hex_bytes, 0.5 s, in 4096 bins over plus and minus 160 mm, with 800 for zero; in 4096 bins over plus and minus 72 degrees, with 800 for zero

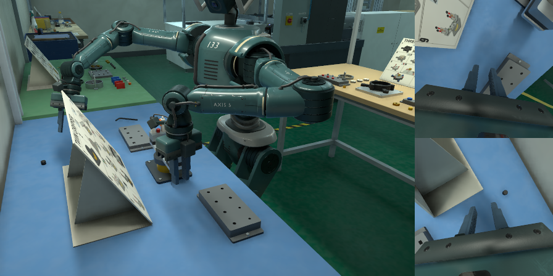R -483 446 1038, -7 89 -46, -99 -13 -11, 32. L -67 446 729, 0 100 0, 75 0 66, 23. Base. Camera 556, 0 42 91, 100 -1 0

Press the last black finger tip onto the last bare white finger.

829B47A6D6BC9C1AE6B64800800800800800800CA5800800800
